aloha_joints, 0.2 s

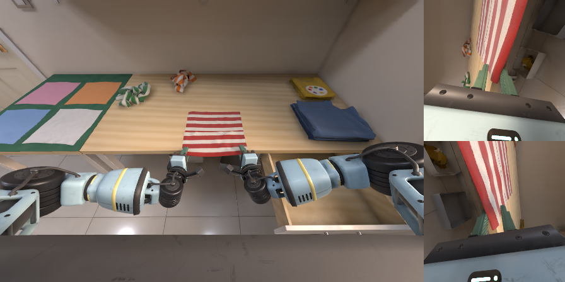R joints 96 32 -120 111 -18 -79 28, 544 -130 789, 94 7 -34, 34 0 94, 27. L joints 83 34 -104 112 -22 -78 16, 533 113 790, 94 -7 -35, -35 0 -94, 27. Torso joints 407. Base. Head 0 52. Camera 189 0 1306, 62 0 -78, 0 -100 0
[1.453, 0.594, -1.818, 1.950, -0.381, -1.362, 0.277, 0.25, 1.683, 0.561, -2.094, 1.935, -0.309, -1.380, 0.497, 0.25, 0.407, 0.000, 0.000, 0.000, 0.000, 0.899]

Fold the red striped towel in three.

[1.452, 0.596, -1.818, 1.958, -0.382, -1.368, 0.275, 0.12, 1.683, 0.563, -2.093, 1.943, -0.310, -1.386, 0.495, 0.12, 0.407, 0.000, 0.000, 0.000, -0.001, 0.899]
